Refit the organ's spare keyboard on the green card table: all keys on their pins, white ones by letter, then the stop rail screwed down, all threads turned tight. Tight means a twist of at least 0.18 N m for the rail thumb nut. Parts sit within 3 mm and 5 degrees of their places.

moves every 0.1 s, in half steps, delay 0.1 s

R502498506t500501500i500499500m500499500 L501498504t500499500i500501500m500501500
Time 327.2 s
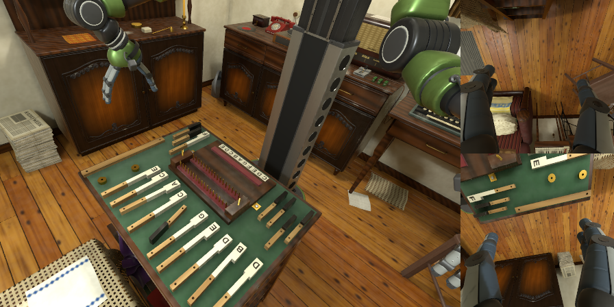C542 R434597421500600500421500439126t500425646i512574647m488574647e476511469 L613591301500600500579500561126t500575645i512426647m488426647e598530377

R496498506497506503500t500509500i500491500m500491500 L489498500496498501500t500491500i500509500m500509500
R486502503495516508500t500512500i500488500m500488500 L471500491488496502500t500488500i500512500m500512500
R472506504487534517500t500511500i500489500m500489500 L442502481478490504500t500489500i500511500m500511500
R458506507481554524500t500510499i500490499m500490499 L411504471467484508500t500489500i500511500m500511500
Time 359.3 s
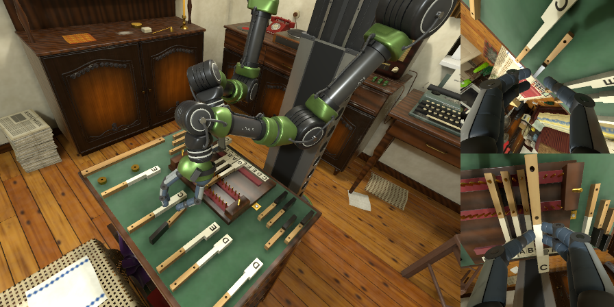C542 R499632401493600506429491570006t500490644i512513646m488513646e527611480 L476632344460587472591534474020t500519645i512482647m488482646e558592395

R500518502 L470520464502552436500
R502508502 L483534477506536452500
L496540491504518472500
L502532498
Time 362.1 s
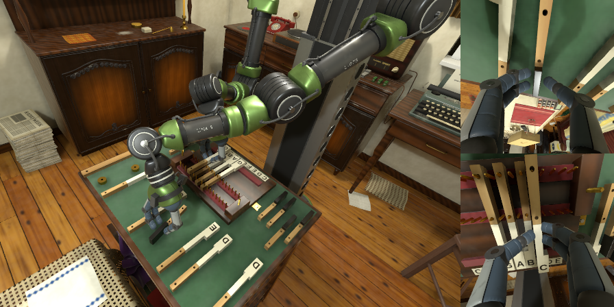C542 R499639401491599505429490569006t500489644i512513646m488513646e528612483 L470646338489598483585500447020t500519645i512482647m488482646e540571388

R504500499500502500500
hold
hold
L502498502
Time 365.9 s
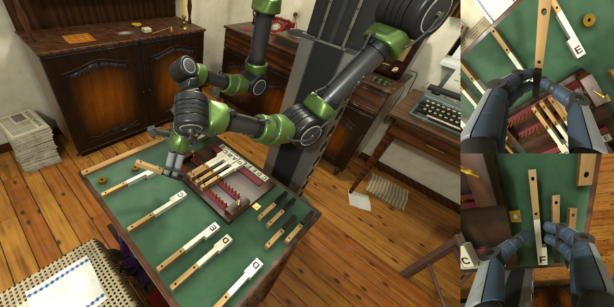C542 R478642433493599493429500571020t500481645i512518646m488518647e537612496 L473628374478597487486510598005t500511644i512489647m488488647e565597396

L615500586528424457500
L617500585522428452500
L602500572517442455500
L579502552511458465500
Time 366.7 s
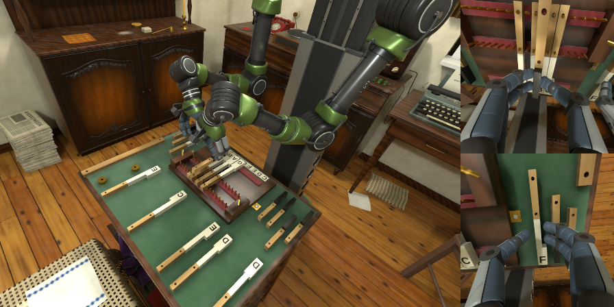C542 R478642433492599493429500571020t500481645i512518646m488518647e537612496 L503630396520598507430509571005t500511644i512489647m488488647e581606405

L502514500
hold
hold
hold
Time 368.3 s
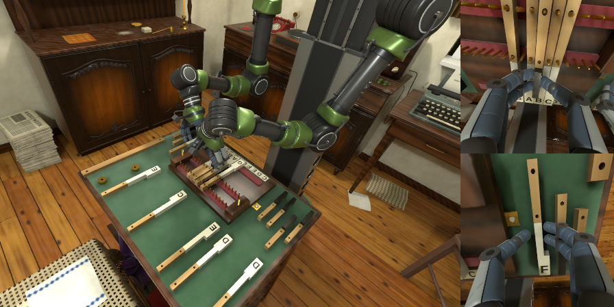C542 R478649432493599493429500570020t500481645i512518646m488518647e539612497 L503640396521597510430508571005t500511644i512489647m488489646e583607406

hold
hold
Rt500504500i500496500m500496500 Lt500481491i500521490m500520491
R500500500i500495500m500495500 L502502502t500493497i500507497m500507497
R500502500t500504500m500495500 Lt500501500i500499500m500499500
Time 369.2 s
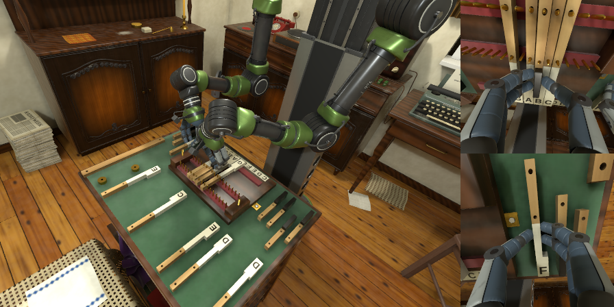C542 R478649432492599493429500571009t500486646i512512647m488512647e539612497 L503640396521597509430508571011t500515645i512487646m488486647e583607406

R502496502t500518491i500488494m500487494 L501456467498500502500i500494500
R503484497t500528484i500480489m500479489 L499452431497500507500t500502501i500497500
R508470492t500529483i500478488m500477488 L498460398496500509500
R521446475t500527484 L496476376496500509500
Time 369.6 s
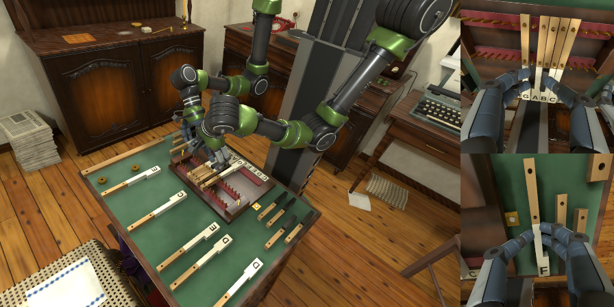C542 R479647432492599493429500571006t500488644i512511646m488511646e539612497 L503633386518598508430507571021t500519646i512481647m488482647e580605402

R534424458t500526485 L496488368496500509500
R548408440502500502500 L497496365496500509500i500501500
R558404428 L497498365494502511500
R563408423503502503500 L497498365494502511500
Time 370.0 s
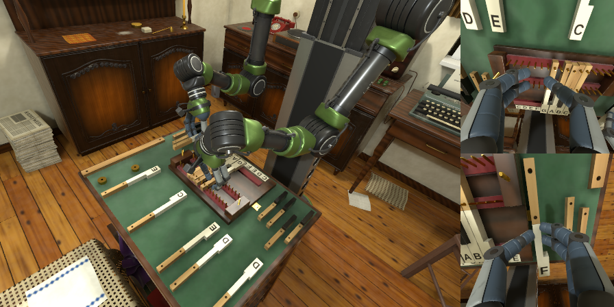C542 R486633423491599494429498571006t500489644i512511646m488511646e534612494 L502632362512599506430504571020t500519646i512481647m488482647e576602392

R565414420503502503500 L496498368494500511500
R565436420 L496498368494500511500
R563460421502500502500 L496500368494500511500
R563482423502500502500 L498500367492500512500
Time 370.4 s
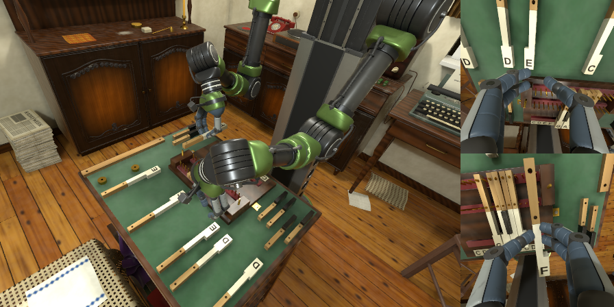C542 R495622410490599496430496571006t500489644i512511646m488511646e529612487 L501632342506600504430501572020t500519646i512482647m488482647e574597383

R563492423502500502500 L497504374494500510500
R563496423502500502500 L499526400493500508500
R563498421502500502500 L497548431
R560504426 L499556466497500503500
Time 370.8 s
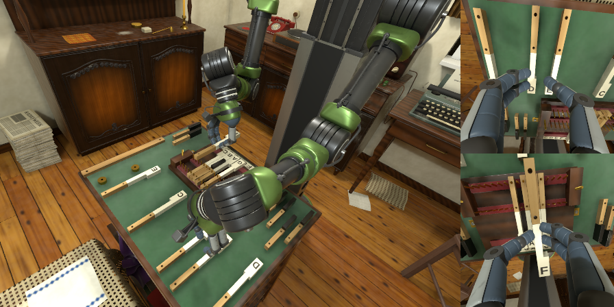C542 R507620395488599498430493571006t500489644i512511646m488511646e527611476 L500636320501600501430500572020t500519646i512482647m488482647e570589370

R555512433500500502500 L499546488
R541532452500500502500 L502528500
R526550470
R512562487
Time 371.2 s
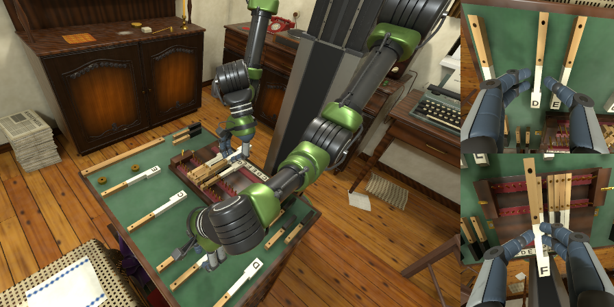C542 R515624385487599500430491571006t500489644i512511646m488511646e528609471 L500642318500600500430500572020t500519646i512482647m488482647e570588369

R505562497t500525486i500477488m500476487
R500548502
R500534502
R500516502
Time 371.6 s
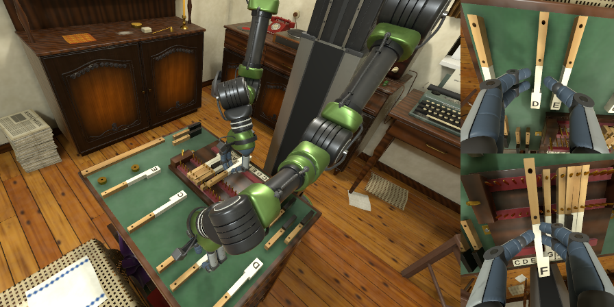C542 R516634384487599500430491571006t500488644i512511646m488511646e529610475 L500642318500600500430500572020t500519646i512482647m488482647e570588369

R500506502
hold
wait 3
L501498504
R498498502 L499498504
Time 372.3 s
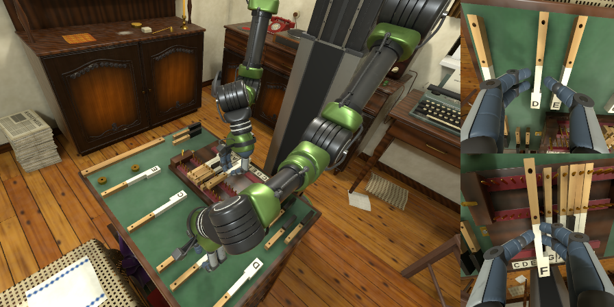C542 R516635384487599499430491571006t500488644i512511646m488511646e530610475 L500642318500600500430500572020t500519646i512482647m488482647e570588369

hold
hold
hold
R503504503497502503500 L501504504500500502500
R503510503495502505500 L501510506
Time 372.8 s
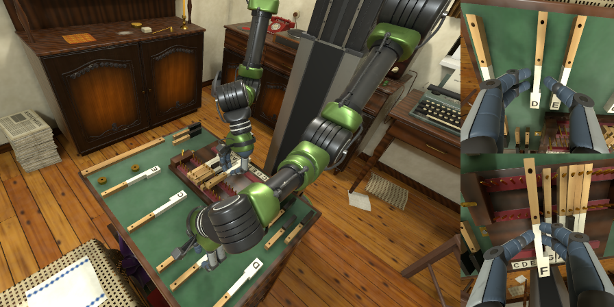C542 R515635384487599499430491571006t500488644i512511646m488511646e530610475 L500642318500600500430500572020t500519646i512482647m488482647e570588369

R505514503497504505500 L501520506
R502514502 L501524506500498500500
R502514502 L501524504
R502516502 L500520502
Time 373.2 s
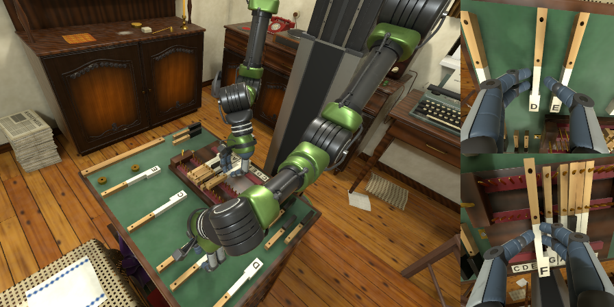C542 R516637384485599498432491573006t500488644i512511646m488511646e530611477 L500645319499600500430499571020t500519646i512482647m488482647e571589370

R502514502 L500514502
R500512502 L500508502
hold
R498502502500498500500 L500500502
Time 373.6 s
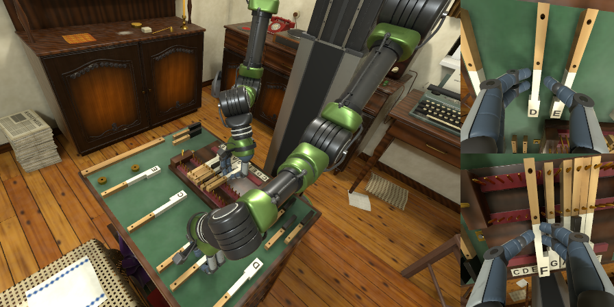C542 R516640384485599498432491573006t500488644i512511646m488511646e531611478 L500649319499600500429499571020t500519646i512482647m488482647e571589370

hold
Rt500525487
hold
hold
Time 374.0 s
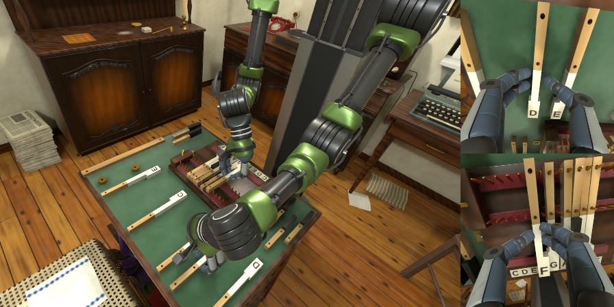C542 R516641384485599498431491572006t500488644i512511646m488511646e530611478 L499649319499600500430499571020t500519646i512482647m488482647e571589370

R500500502t500513494i500488494m500487494 L500500502t500494500i500505500m500505500
Rt500500499i500499500m500499500
R500502502t500499500i500501500m500501500 L500502502t500494500i500505500m500505500
Rt500498500i500503500m500503500 Lt500494500i500506500m500505500
R501498504t500497500i500504500m500504500 Lt500499500i500501500m500503500
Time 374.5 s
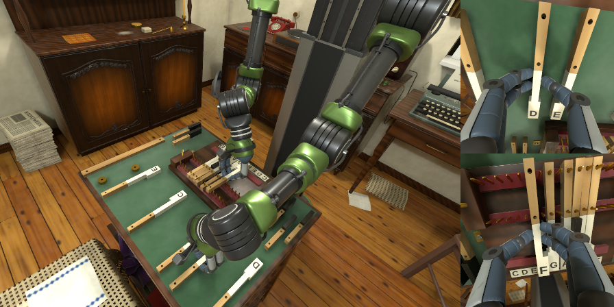C542 R516641384485599498431491572009t500486644i512512646m488512647e531611478 L499649319499600500430499571011t500514646i512486647m488486647e570589370

R498490502 Lt500488494i500509496m500509496
R486472501 Lt500477487i500518491m500517491
R467456499500500498500i500503500m500503500 L503496503t500470481i500524488m500524488
R432452496499500496500t500498501 L502482510i500524488
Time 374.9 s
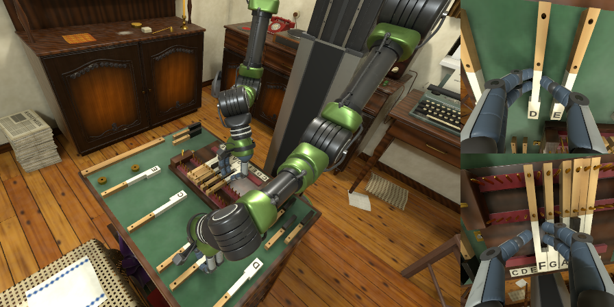C542 R515639384485599498431491572015t500483644i512516646m488516647e530611478 L499649319499600500430499571007t500512645i512487647m488487646e570589370

R399460495501500494500 L500466520t500473484
R376476496501500494500t500498501 L497440544498500500500m500524488
R368488496501500494500 L495424571498500498500
R366496496501500494500 L496430593
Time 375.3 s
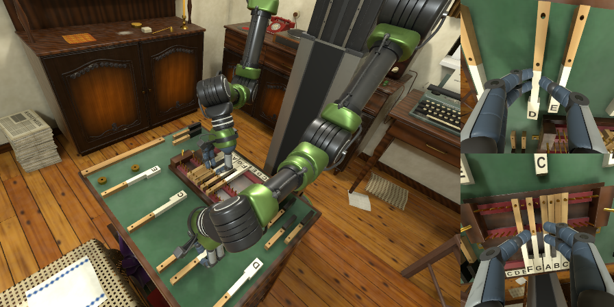C542 R500633383488599498431493572019t500482645i512518646m488518647e525609471 L499645322499600500430499571006t500510644i512487646m488487646e571591372

R366496494501500494500 L494448606497500497500
R366496494501500494500 L495472608
R366496494503498493500 L493486608
R366498494501498494500 L495496608500500498500
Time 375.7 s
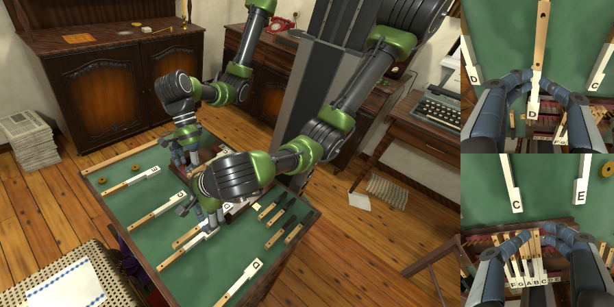C542 R476632382492600498431496572020t500481645i512518646m488518647e514605463 L498635338501600498429502571006t500510644i512487646m488487646e574597383

R366498494501500494500 L495498608
R368498494501500494500 L495500610497500497500
R374502495501500494500 L493498610
R401522495 L493500610
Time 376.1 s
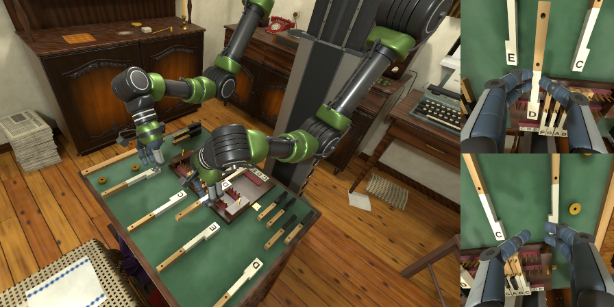C542 R453632380497600499430498571020t500481645i512518646m488518647e499597455 L497634357502600497429503571006t500510644i512487646m488487646e578602393

R432544496500500498500 L495498608500500498500
R467552499 L495498608500500498500
R488544501 L495498608498500498500
R500524500 L495500608498500498500
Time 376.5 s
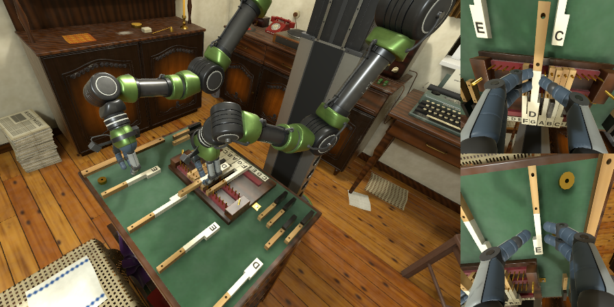C542 R438638380500600500430500571020t500481645i512518646m488518647e489589451 L496634376503600496430505571006t500510644i512487646m488487646e580605401

R502510502 L495500608
L494498606500500498500t500474485i500525487m500525487
L497498599500500498500
L497498579500500498500
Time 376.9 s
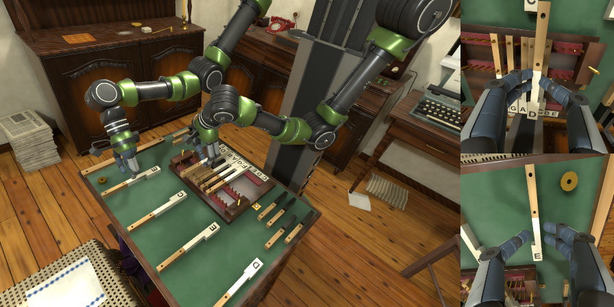C542 R438642380500600500430500571020t500481645i512518646m488518647e489590452 L494634395504600494430507571006t500510644i512487646m488487646e583607408

L499500553
L500502529
L502504510
L502504502
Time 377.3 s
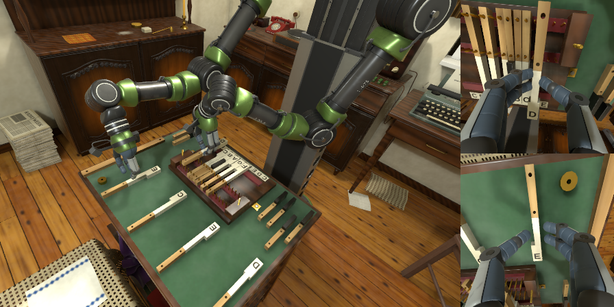C542 R438642380499600500430500571020t500481645i512518646m488518647e489590452 L494634406505600494430508571006t500510644i512487646m488487646e583607411

L502504500
hold
hold
hold
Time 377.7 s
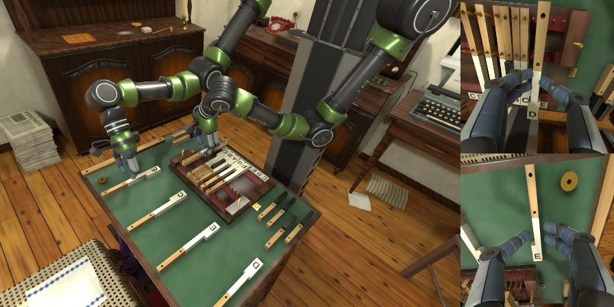C542 R438642380499600500430500571020t500481645i512518646m488518647e489590452 L494635406505600494430508571006t500510644i512487646m488487646e583608411

hold
hold
hold
R504498499 L504500499t500475486
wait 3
R504504499 L502502502496498501500
R503512497 L502508502495498503500
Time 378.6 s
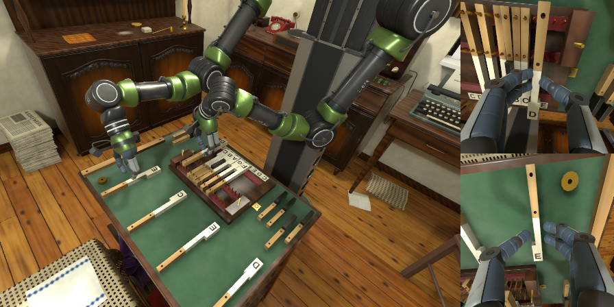C542 R438642380499600500430500571020t500481645i512518646m488518647e489590452 L494635406505600494430508571006t500510644i512487646m488487646e583608411

R503522497502500500500 L501510504
R504526499 L500512502498498502500
R504524499 L500512502
R502522500 L502516500500498500500
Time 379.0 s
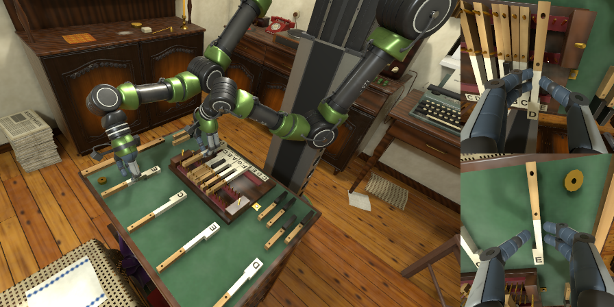C542 R438645379500600500430500571020t500481645i512518646m488518647e489589451 L494637406504600492429509570006t500510644i512487646m488487646e585608412

R502516500 L502516502
R502510502 L502516500
L502514500
L504510499500502500500
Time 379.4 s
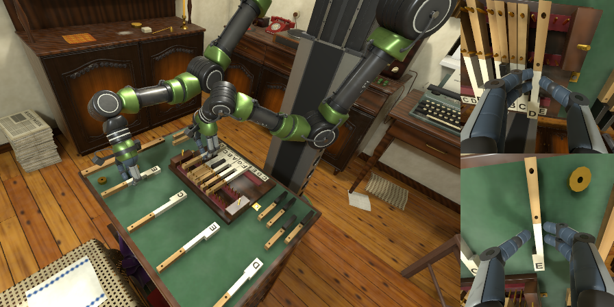C542 R438649379500600500430500571020t500481645i512518646m488518647e489589451 L493640406504600492428509569006t500510644i512487646m488487646e586608412

L504506499
hold
hold
hold
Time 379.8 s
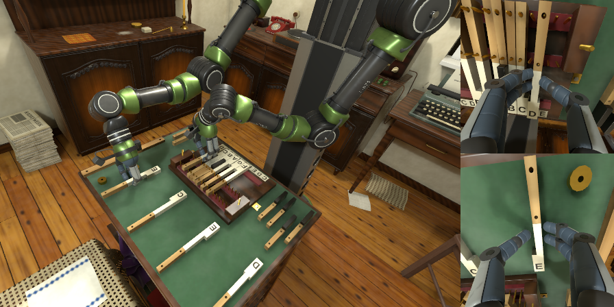C542 R438649379500600500430500571020t500481645i512518646m488518647e489589451 L494642406504600492429509570006t500510644i512487646m488487646e586608412

R502500500t500503500i500496500m500496500 Lt500481491i500520491m500520491
Rt500504500m500495500 L502500502t500493497i500507497m500507497
R502500500t500504500i500496500m500495500 Lt500501500i500499500m500499500
R502500502t500504500i500495500m500495500 Lt500502500i500498500m500498500
R502500502t500504500m500495500 L504498501t500502500i500497500m500497500
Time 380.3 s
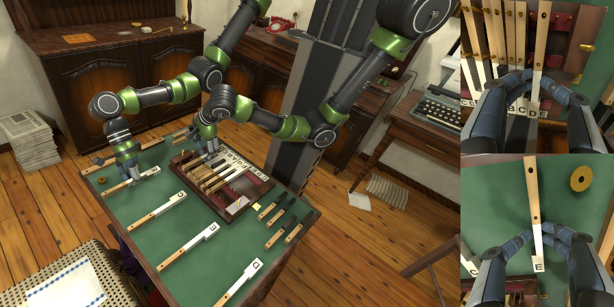C542 R438649379500600500430500571013t500484645i512515646m488514647e489589451 L494642406504600492429509570009t500512645i512486647m488486647e586608412

Rt500499500i500495500m500499500 L504492499t500503500i500496500m500496500
Rt500506498i500496499m500495498 L503474497
R504496501t500517491i500488494m500486493 L504458489t500502500i500498500m500499500
R508482500t500528484i500480489m500479489 L510452461t500503500
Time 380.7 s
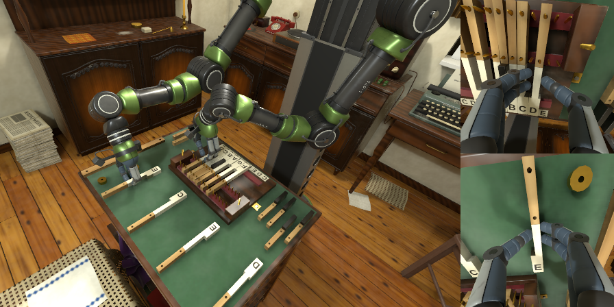C542 R438649379500600500430500571010t500485645i512512647m488512647e489589451 L494641406504600492429509570016t500515645i512483647m488482647e586608412

R520464500t500529483i500478488m500477488 L519460428502500502500m500500499
R545438500t500527485 L527474398t500503501m500499500
R572420503t500526485 L533486380502500502500m500499500
R595422504502500502500 L534494374502500502500
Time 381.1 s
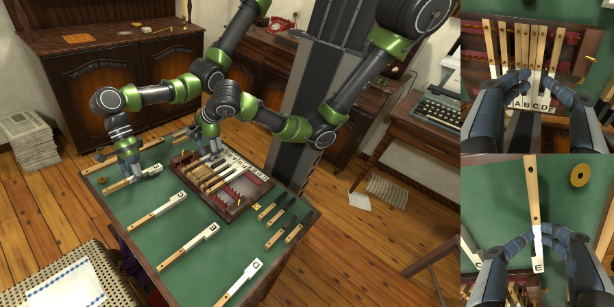C542 R443643379500600500430500571006t500488644i512512646m488512646e493593453 L497633393504600493429507570019t500519645i512482647m488482646e585608407

R605436504 L536498372
R611462504505500503500 L534498372502502502500
R611482504 L533498370
R611496504 L534498372502500502500
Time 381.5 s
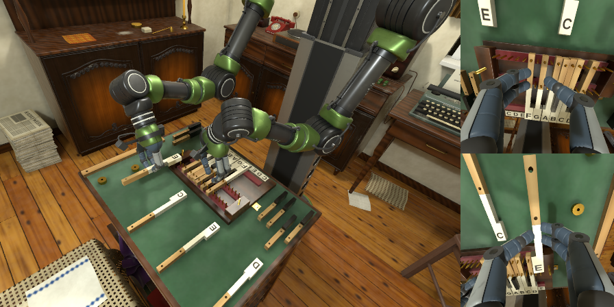C542 R458633380498600501430498571006t500488644i512512646m488512646e501598455 L502633373503600495429506570020t500519646i512482647m488482646e585607401

R609500503502500502500 L534498372
R609500503 L534498372500500502500
R611498502502500502500 L534498372500500502500
R611498504502500502500 L534498374502500502500
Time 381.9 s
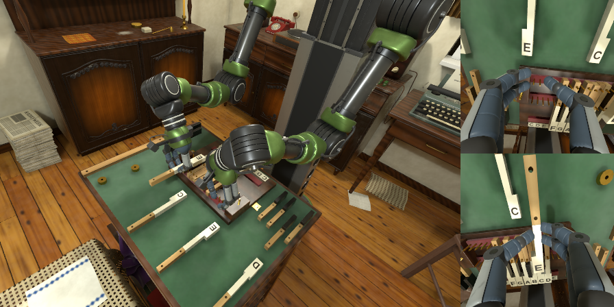C542 R480632380496600503430495571006t500488644i512512646m488512646e514604461 L508633348502600496429504570020t500519646i512482647m488482646e582603389

R610498505504498501500 L534496374
R610500505504498501500 L534496374
R610500505502500502500 L534496372500500502500
R609498503502500502500 L532498374502502502500
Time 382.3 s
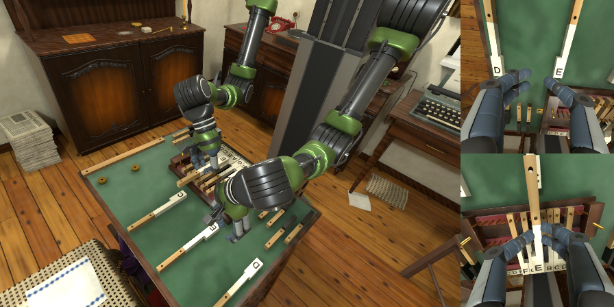C542 R497632380495600505430493571006t500488644i512512646m488512646e520606464 L513633328501600498429502570020t500519646i512482647m488482646e581599379

R601498505502500502500 L531502381
R583498505 L525518407
R558500504 L517538437
R531506503500500500500 L510546469
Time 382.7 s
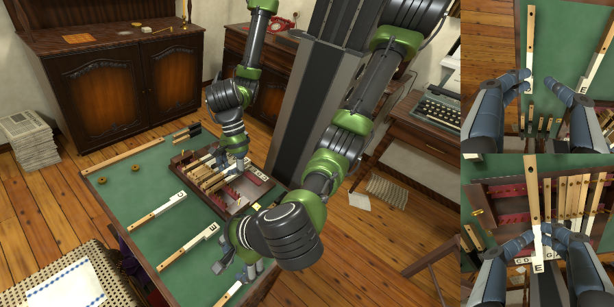C542 R514632381494600506430491571006t500488644i512512646m488512646e527608467 L519634307500600500430500571020t500519646i512482647m488482646e579590366

R511512504 L504538489
R501516504 L500522500
R498514502t500525486i500477488m500476488
R500508502 L501502504
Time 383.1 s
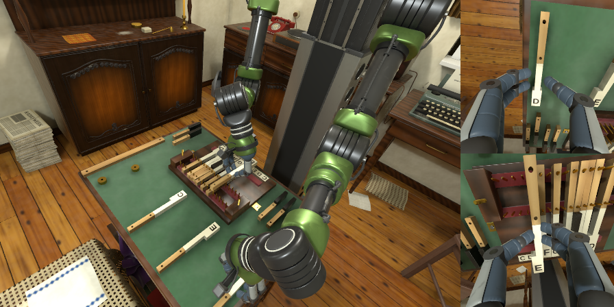C542 R518634381494600507430491571006t500488644i512512646m488512646e528609468 L520641302500600499430501571020t500519646i512482647m488482646e579588363

hold
R500500502
hold
hold
hold
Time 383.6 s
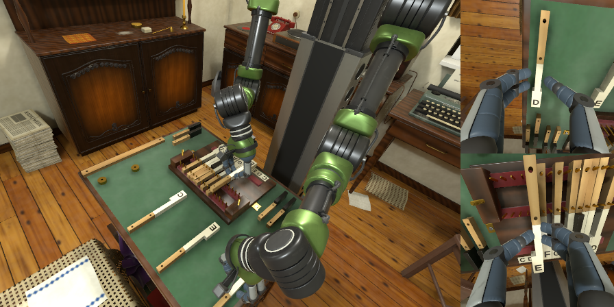C542 R518635381494600507430491571006t500488644i512512646m488511646e528609468 L520642302500600499430501571020t500519646i512482647m488482646e579589363

hold
R499498504 L497496505
hold
hold
R498500502
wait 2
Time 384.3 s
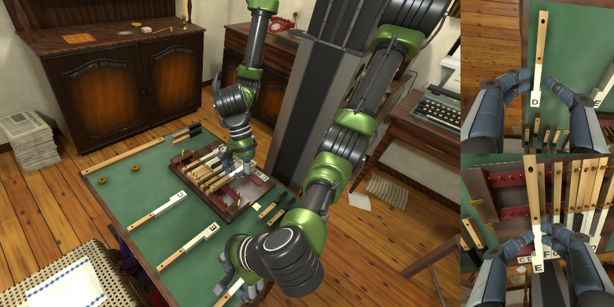C542 R518635381494600507430491571006t500488644i512512646m488511646e528609469 L519641303500600499430501571020t500519646i512482647m488482646e579589363

R501502504498500502500 L498506502500498502500
R501508506497500503500 L499514504502498502500
R501512506 L499524504
R503512503 L501526504
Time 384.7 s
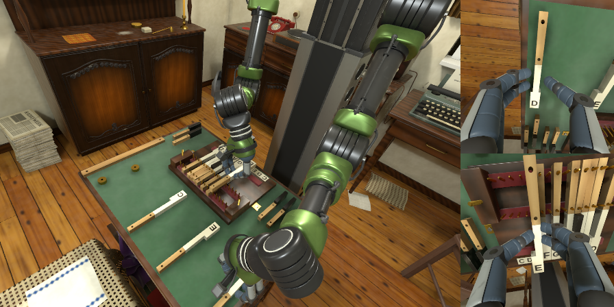C542 R518636381493600506430491571006t500488644i512512646m488511646e528609469 L519643303500600500429500570020t500519646i512482647m488482646e579589363

R502512502498502500500 L500526502
R502514502 L500522502
R500514502 L500516502
R500512502 L501510504
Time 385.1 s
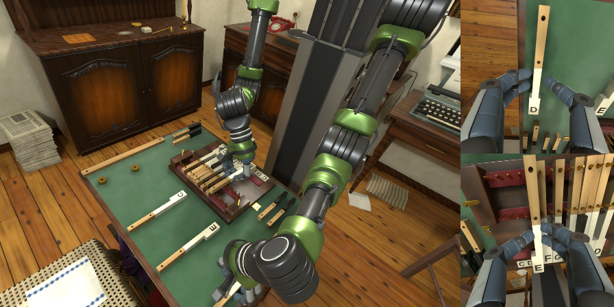C542 R518638381493600505430491571006t500488644i512512646m488511646e529610471 L519647303500600500429500570020t500519646i512482647m488482646e579588363

R498508502500498500500
L501502504
R498498502500498500500
hold
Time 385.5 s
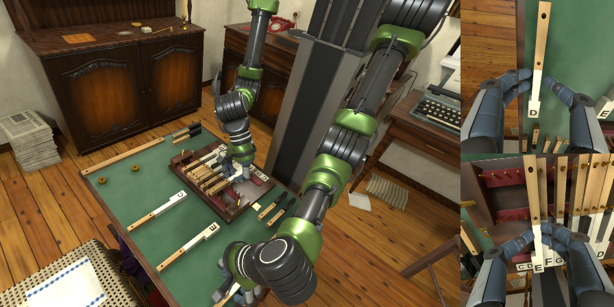C542 R518640381492600505430491571006t500488644i512512646m488511646e529610472 L519649303500600500429500570020t500519646i512482647m488482646e579588363

Rt500524487m500476487
hold
hold
R500500502t500513495i500488495m500487495 L500498502t500494500i500505500m500504500
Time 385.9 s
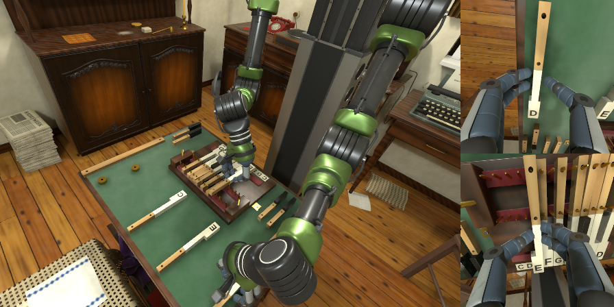C542 R518640381492600505430491571006t500488644i512512646m488511646e529610471 L519649303500600500429500570020t500519646i512482647m488482646e579588363

Rt500501500i500499500m500500501 L500500502
R501502504t500499500i500501500m500502500 Lt500494500i500505500m500505500
R501500504t500498500i500503500m500503500 L500500502t500494500i500505500m500505500
R501498504t500497499i500503499m500503499 L500500502t500499500i500501500m500505500
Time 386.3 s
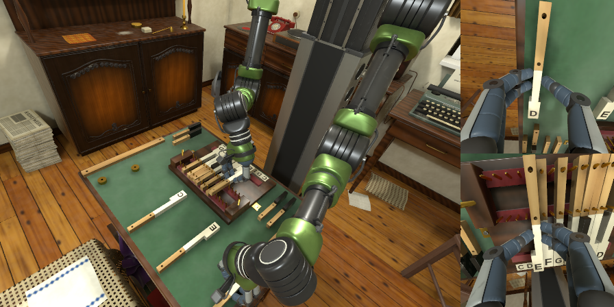C542 R518640381492600505430491571010t500486645i512513647m488513647e529610471 L519649303500600500429500570012t500514646i512486647m488485646e579588363

R500492500 Lt500494497i500504498m500503498
R494476491i500503500m500503500 Lt500482491i500513494m500512495
R486460474t500499501 L501496504t500472484i500521490m500520490
R470454447498500498500t500498501m500503500 L504480507498500502500t500470482i500524488m500523489
